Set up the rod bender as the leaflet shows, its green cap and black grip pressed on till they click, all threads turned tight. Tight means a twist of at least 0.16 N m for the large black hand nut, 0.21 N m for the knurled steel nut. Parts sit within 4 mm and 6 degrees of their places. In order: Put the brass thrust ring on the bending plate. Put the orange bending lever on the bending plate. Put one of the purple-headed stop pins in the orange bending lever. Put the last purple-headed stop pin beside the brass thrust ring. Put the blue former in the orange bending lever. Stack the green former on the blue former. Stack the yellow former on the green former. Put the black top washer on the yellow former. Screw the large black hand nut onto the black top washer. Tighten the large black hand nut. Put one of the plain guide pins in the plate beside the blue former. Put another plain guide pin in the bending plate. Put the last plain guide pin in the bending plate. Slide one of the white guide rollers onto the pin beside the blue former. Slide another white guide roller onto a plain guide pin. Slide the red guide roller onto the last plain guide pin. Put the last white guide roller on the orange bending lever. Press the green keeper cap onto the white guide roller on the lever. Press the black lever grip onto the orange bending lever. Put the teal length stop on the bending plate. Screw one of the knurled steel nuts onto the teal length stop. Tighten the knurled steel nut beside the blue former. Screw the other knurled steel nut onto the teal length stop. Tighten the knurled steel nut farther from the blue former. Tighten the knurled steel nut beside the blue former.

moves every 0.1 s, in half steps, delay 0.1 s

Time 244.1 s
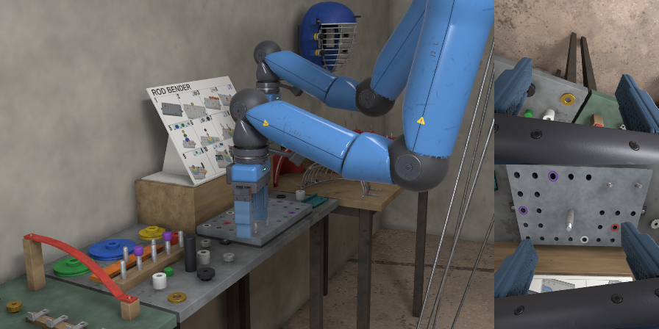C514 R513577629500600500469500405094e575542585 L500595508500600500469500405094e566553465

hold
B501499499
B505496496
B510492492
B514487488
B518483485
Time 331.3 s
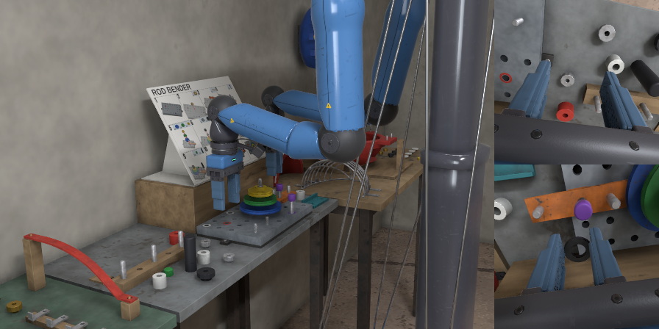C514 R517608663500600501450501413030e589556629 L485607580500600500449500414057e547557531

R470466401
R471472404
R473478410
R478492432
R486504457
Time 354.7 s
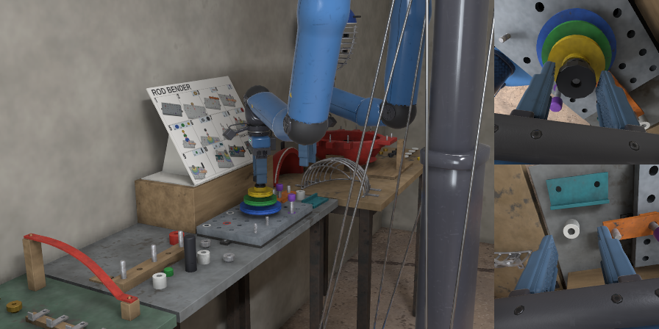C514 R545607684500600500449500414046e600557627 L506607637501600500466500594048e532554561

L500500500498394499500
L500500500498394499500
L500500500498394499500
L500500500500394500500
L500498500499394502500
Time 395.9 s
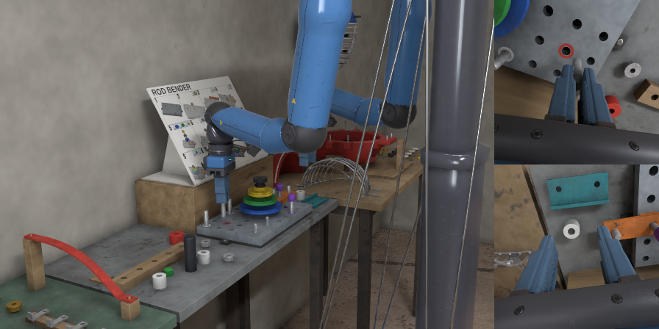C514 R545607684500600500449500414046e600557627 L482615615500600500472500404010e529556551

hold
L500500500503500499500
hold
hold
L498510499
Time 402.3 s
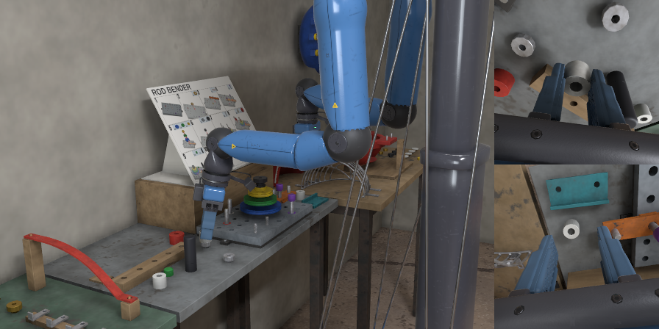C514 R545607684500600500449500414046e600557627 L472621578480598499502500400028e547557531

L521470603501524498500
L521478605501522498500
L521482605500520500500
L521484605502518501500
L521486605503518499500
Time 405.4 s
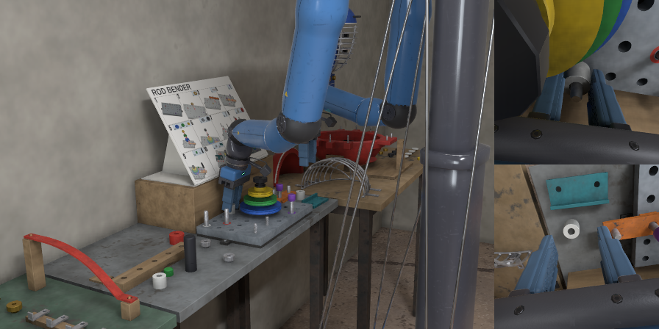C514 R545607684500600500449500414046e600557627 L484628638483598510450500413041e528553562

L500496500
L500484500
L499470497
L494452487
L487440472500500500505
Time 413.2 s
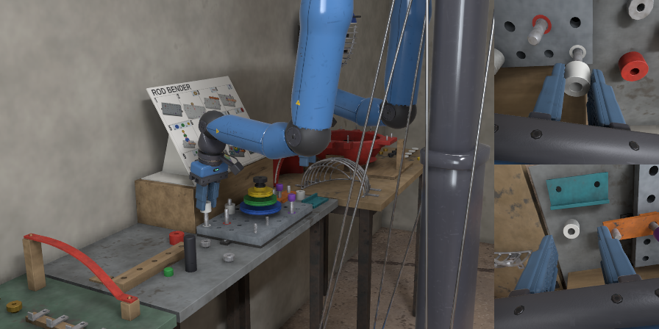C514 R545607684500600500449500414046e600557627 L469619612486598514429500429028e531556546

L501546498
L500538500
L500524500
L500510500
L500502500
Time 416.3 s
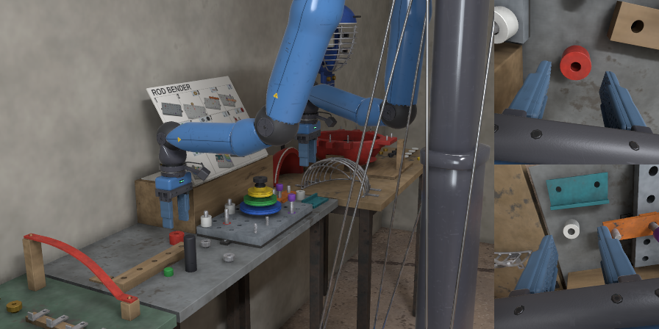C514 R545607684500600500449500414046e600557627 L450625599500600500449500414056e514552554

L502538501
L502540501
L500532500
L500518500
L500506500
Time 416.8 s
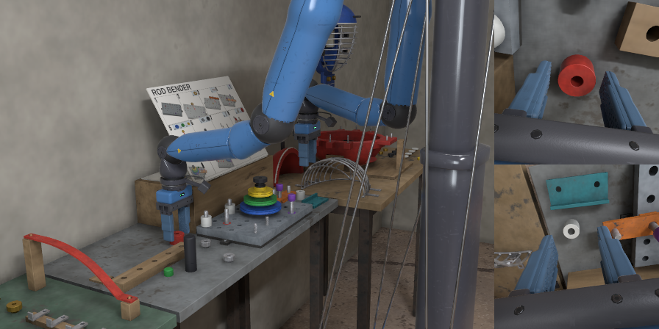C514 R545607684500600500449500414046e600557627 L450635600500600500449500414056e512551556

hold
hold
L501500498500500500460
L501500498500500500460
L500500500500500500460
L500498500500500500460
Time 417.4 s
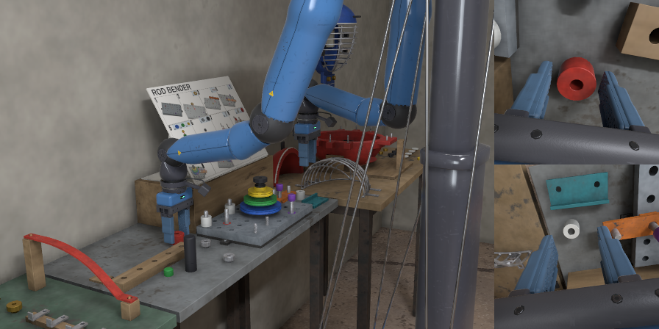C514 R545607684500600500449500414046e600557627 L450635599500600500449500414040e512551556

L500500500500500500490
L500500500500500500490
L500500500500500500490
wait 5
L500482500500498500500
L504462501500496500500
L516440498500492500500
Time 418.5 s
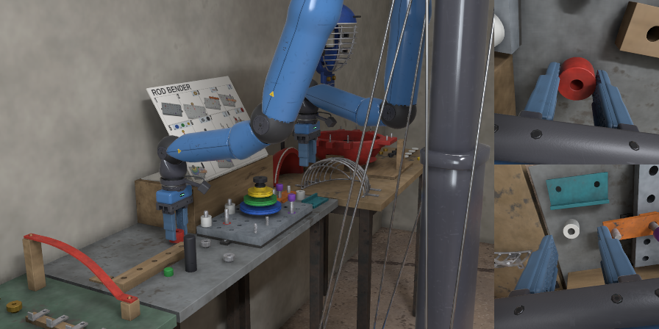C514 R545607684500600500449500414046e600557627 L450631600500600500450500413038e514552555

L531426497500488500500
L558436496498486499500
L583454498498486499500
L594470514500484500500
L593478538500484500500
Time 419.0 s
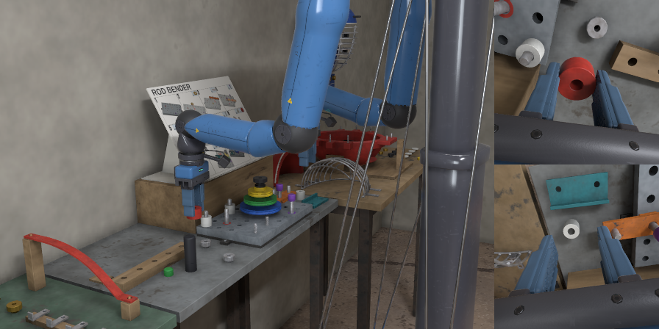C514 R545607684500600500449500414046e600557627 L467616600499600500463500407038e528556547

L578482559499488497500
L559488570499490497500
L539498560501490498500
L526506541501490498500
L513504521
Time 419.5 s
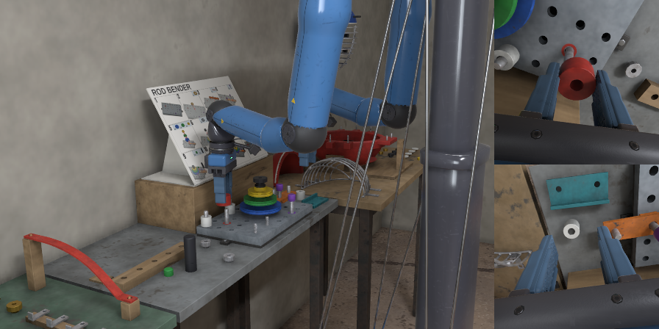C514 R545607684500600500449500414046e600557627 L482614616500600500473500404038e529556551

hold
hold
hold
L498510499
L498520499
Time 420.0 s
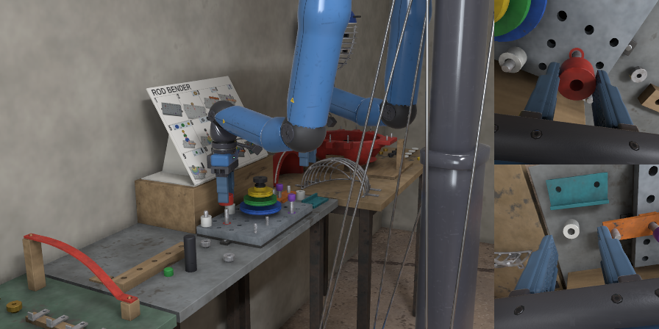C514 R545607684500600500449500414046e600557627 L483615616500600500473500404038e529556551

L500524500
L500530500
L500538500
L500544500
L500536500
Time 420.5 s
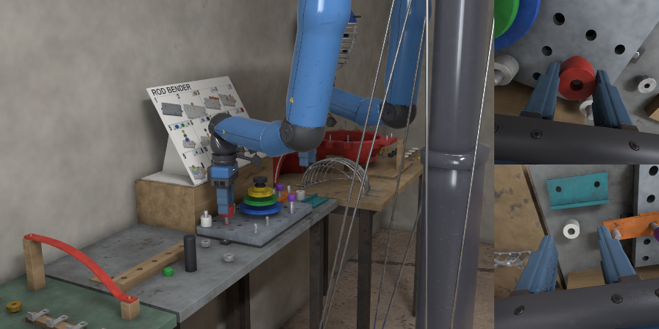C514 R545607684500600500449500414046e600557627 L482625616500600500473500404038e529555552

L500524500
L500510500
hold
hold
L500500500500500500513
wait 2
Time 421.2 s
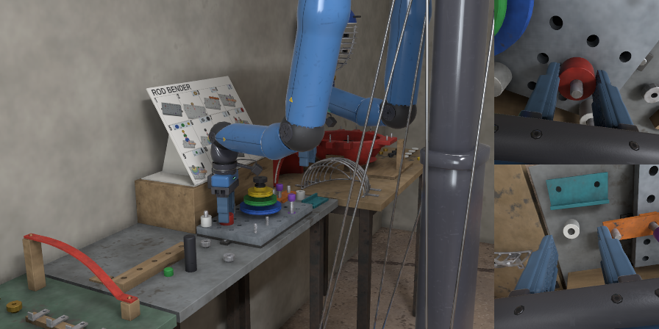C514 R545607684500600500449500414046e600557627 L482628616500600500473500404038e528555552

hold
hold
hold
R499502502500498500500 L500492500
R496506507500494500500 L500478500
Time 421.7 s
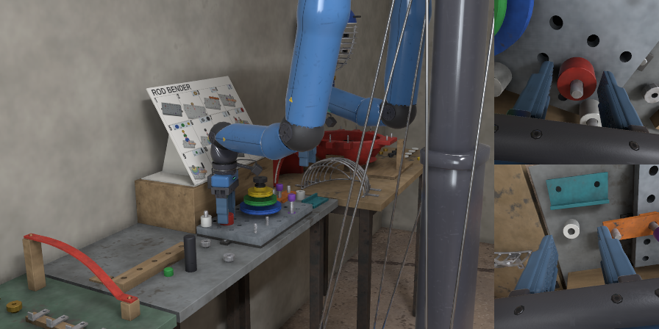C514 R545607684500600500450500414046e600557627 L482628616500600500473500404051e528555552

R492512512500488500500 L497460491500504500500
R488518518500480500500 L489444473500512500500
R486522522502474501500 L477442451500516500487
R486522522502472501500 L467452427500516500500
R489526517500470500500 L461464411499514502500
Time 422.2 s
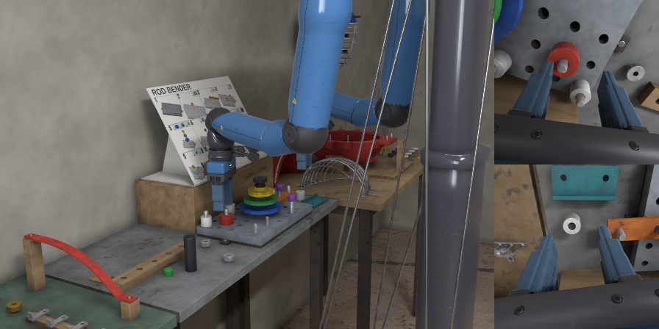C514 R542612688500600500466500406046e597557631 L479615608500600501464501407051e531556546

R491532513500468500500 L456472404499514502500
R494538508500470500500 L456478404498514499500
R497540505502472501500 L457482406498512499500
R498534503502478501500 L461484418497512501500
R499524502500486500500 L469486434497510501500
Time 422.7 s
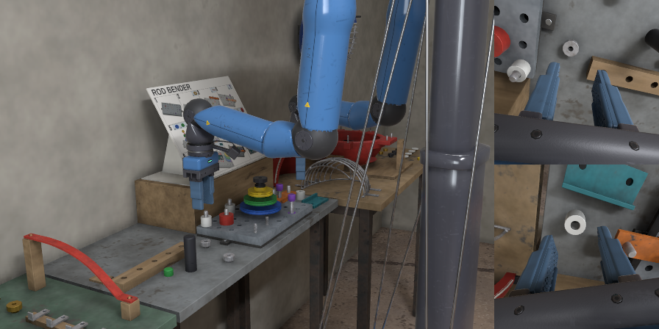C514 R540622691500600500494500400046e595556633 L467608583500600501453501412038e534557539

R499514502500492500500 L481492456499506502500
R500506500 L492496480
hold
hold
hold
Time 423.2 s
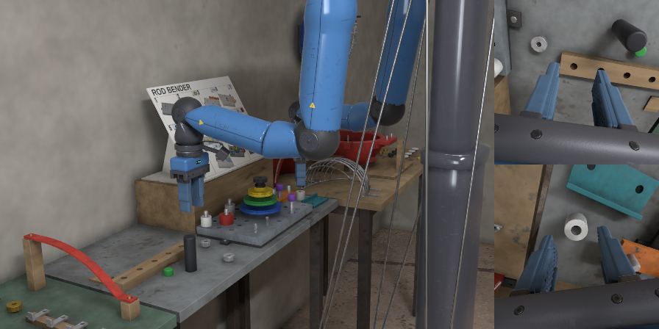C514 R540624691500600500499500400046e594556633 L464606575499600500449500414038e535557539

R502510501
R502520501
R500532500
R500542500
R500536500
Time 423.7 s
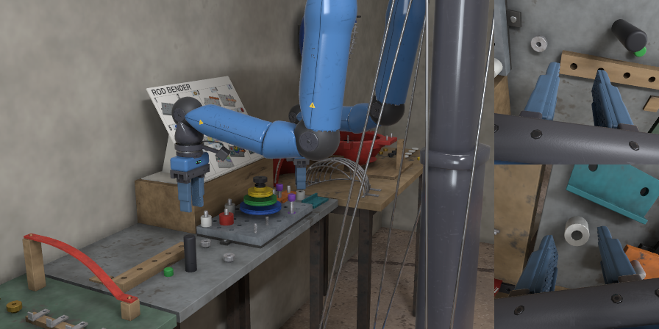C514 R540630691500600500499500400046e594556634 L464606575499600500449500414038e535557539

R500524500
R500512500 L500500500
hold
hold
R500498500500500500460
R500500500500500500460
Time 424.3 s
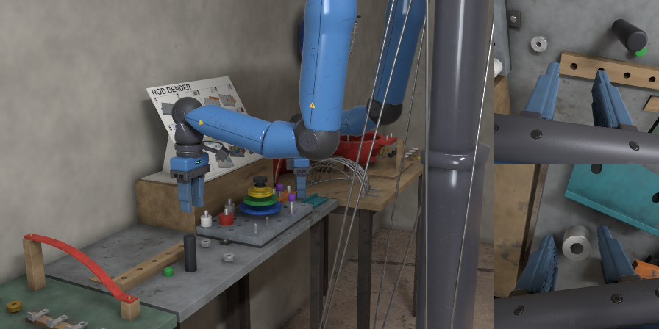C514 R540635691500600500499500400046e593556635 L464607575499600500449500414038e535557539

R500500500500500500460
hold
R500498500500500500465
hold
hold
hold
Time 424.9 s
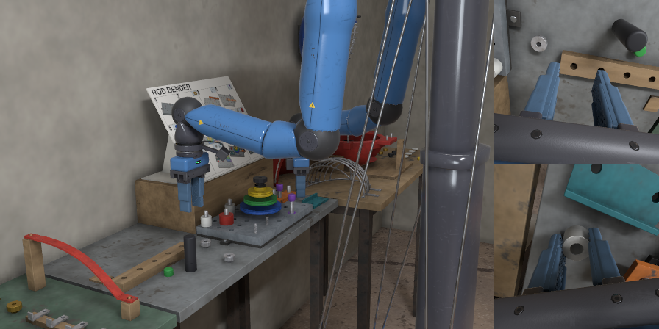C514 R540635691500600500499500400028e593556635 L464607575499600500449500414038e535557539

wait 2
R500486500500496500500
R499468497500490500500
R497446493500482500500
R493432486500476500500
R485428476500470500500
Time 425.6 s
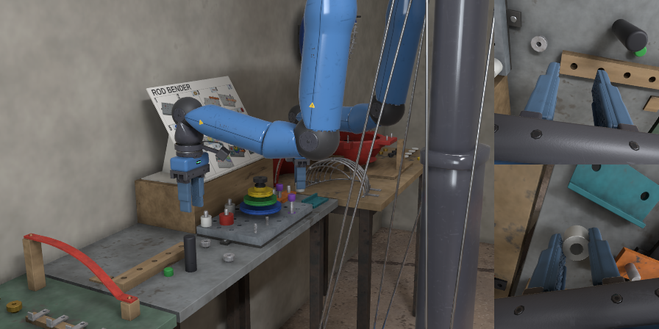C514 R539624690500600501511501401028e595556632 L464607575499600500449500414038e535557539

R477432463498466499500
R468444450498466499500
R462458438499466502500
R454470428499468502500
R448480420498470499500
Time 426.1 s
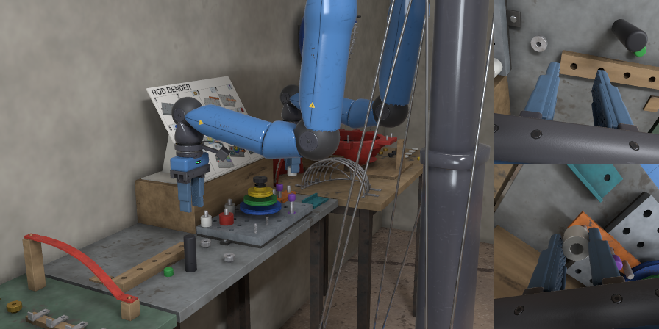C514 R530609675499600500543501410028e596557629 L464607575499600500449500414038e535557539

R446490416498472499500
R448498420499474502500
R457506435499474502500
R469512453499474502500
R483514474500478500500
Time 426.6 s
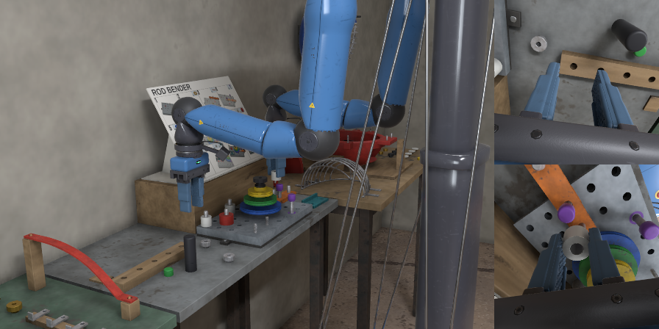C514 R517610655500600500565500424028e592557627 L464607575499600500449500414038e535557539

R494512491500486500500
R499508497
R500502500499498502500
hold
hold
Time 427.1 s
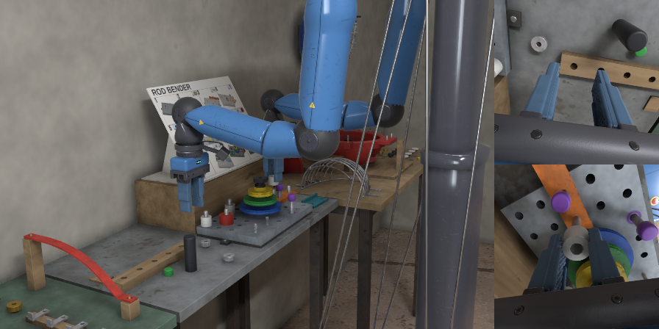C514 R517611654499600500570500429028e592557627 L464606575499600500449500414038e535557539

R502510501
R502520501
R500524500
R500526500
R500534500
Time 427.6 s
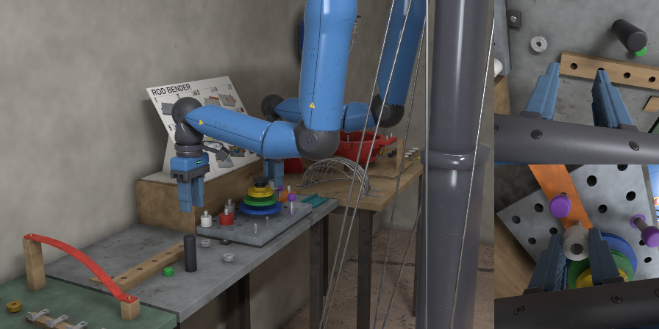C514 R517617654499600500570500429028e592557627 L464607575499600500449500414038e535557539

R500540500
R500532500500500500500
R500520500
R500510500
hold
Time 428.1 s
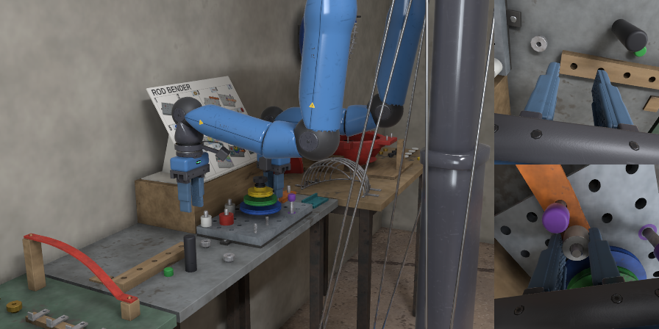C514 R517624654499600500570500429028e592556627 L464607575499600500449500414038e535557539

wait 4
R501498498
hold
hold
hold
R500500500500500500513
hold
hold
hold
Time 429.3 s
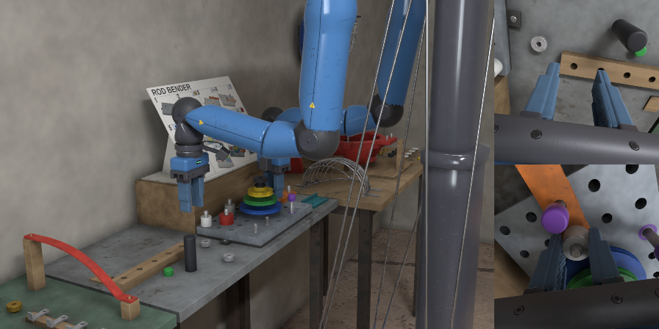C514 R517624654499600500570500429040e592556627 L464607575499600500449500414038e535557539

hold
hold
R500492500 L499502494
R500480500 L493508486500498500500
R502472501500506500500 L485518468500492500500
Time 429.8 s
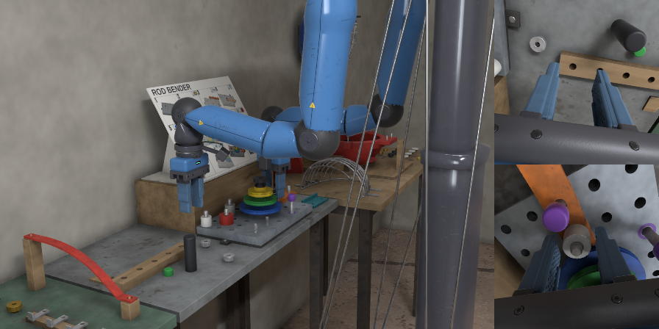C514 R517622654499600500570500429041e592557627 L463607573499600500450500414038e535557539

R507468504499516497500 L477526451500488500500
R517466511501526498521 L470536437500484500500
R528466519500532500500 L464542428500482500500
R547468531500534500500 L466546429498484499500
R561468545500534500500 L470550437498484499500
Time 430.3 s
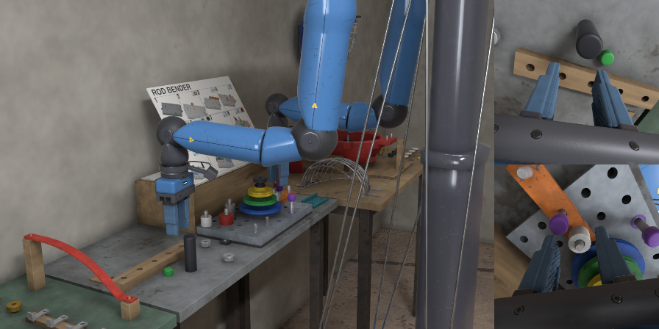C514 R523613659500600500550500414053e596557626 L455618556500600500463500407038e532557538

R571470552500532500500 L477546451499484502500
R576474555500528500500 L487538472499486502500
R581478559501526498500 L496526488499490502500
R583482560501526498500
R583484560501528498500 L500502500
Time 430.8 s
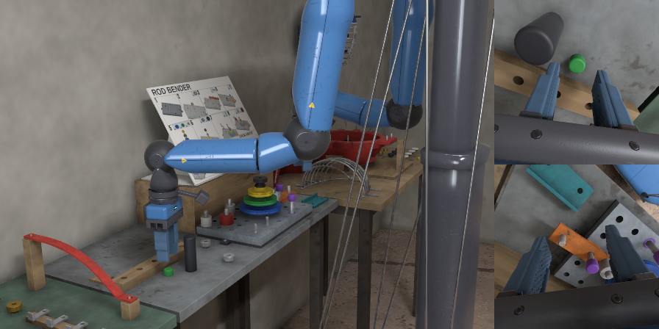C514 R544606675499600500524500403062e604557622 L451627549500600500473500404038e530557538

R581484559499530497500
R581484559501534498500
R583484560501534498500
R583484560501534498500 L500498500
R582484561501534498500
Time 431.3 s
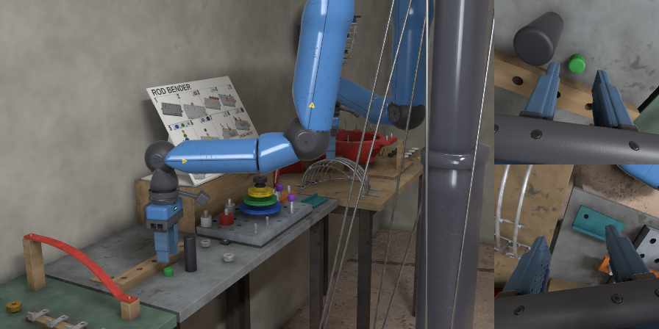C514 R567601691499600500492500400062e604557622 L451627549500600500473500404038e530557538

R582484561501534498500
R582484561501534498500
R581484559499534497500
R579484558499534497500
R570486554501530498500
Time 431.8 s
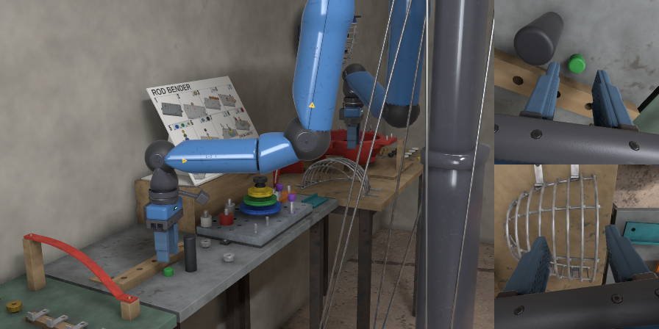C514 R590597707500600499460499408062e603557631 L451627549500600500473500404038e530557538

R554490541501522498500
R536492526500514500500
R515496510500506500500
hold
hold
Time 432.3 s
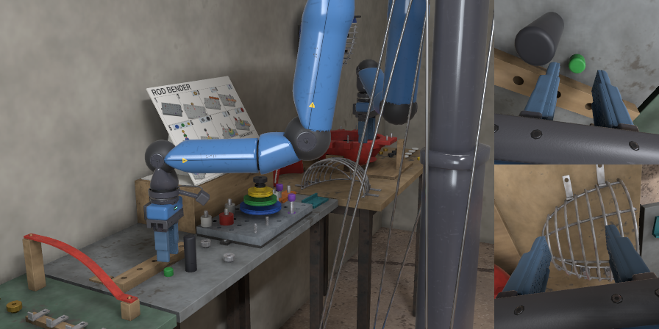C514 R598595714500600499449499414062e603556637 L451627549500600500473500404038e530557538

hold
L500510500501500498500
L500520500
L500530500
L498538499500498500500
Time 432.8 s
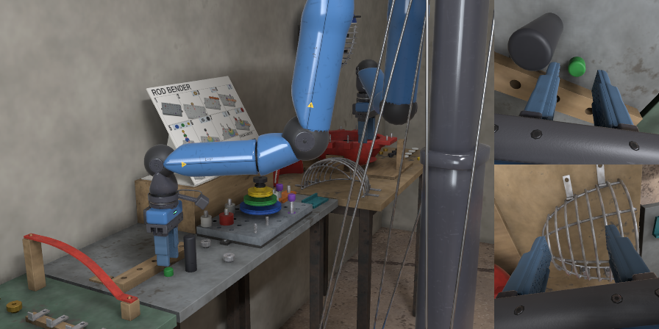C514 R598595714500600499450500414062e603556637 L451631549501600500473500404038e529557538

L498534499
L500524500
L502512501
hold
hold
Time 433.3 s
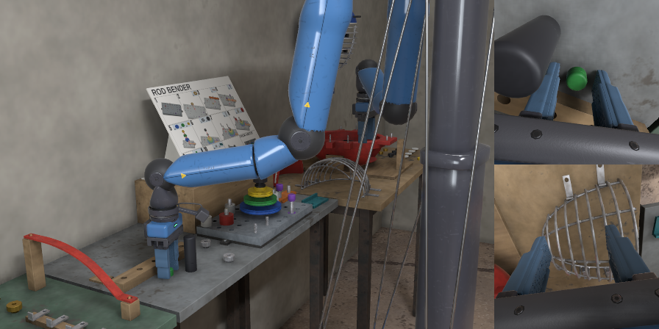C514 R598595714500600499450500414062e603556637 L451637549500600500474500403038e527556538

L501498498500500500462
hold
L500500500
hold
hold
hold
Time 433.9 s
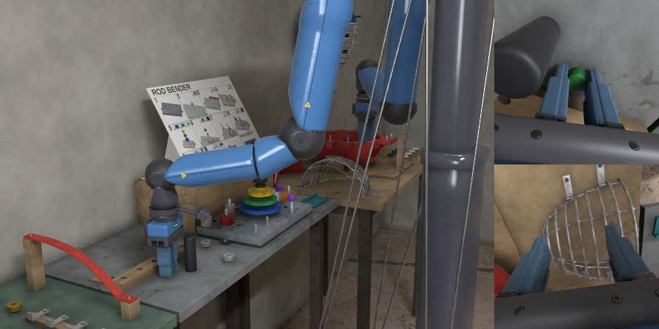C514 R598595714500600499450500414062e603556637 L451637549501600500474500403021e527556538

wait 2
L500484500
L500466500500496500500
L501442506500492500500
L504424515500490500500
L509418533500486500500
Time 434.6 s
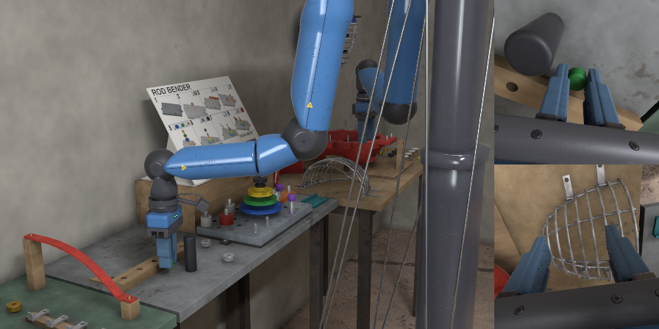C514 R598595714500600499450500414062e603556637 L451627550500600500478500402021e530557538

L517420554500484500500
L522438575499484497500
L525456589501484498500
L529470594501482498500
L535478595501482498500
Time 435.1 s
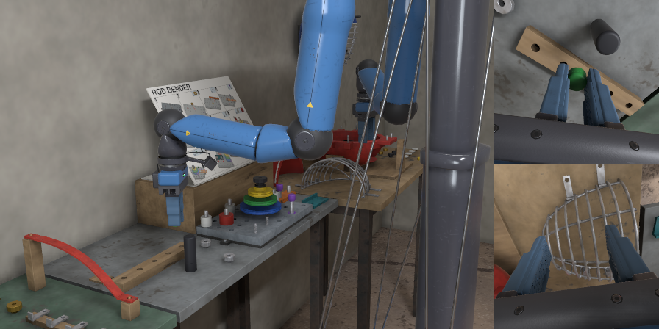C514 R598595714500600499450500414062e603556637 L457610568500600500493500400021e531557540

L543480594500484500500
L549480593500484500500
L553480590503484499500
L557480588503486499500
L559480585501488498500
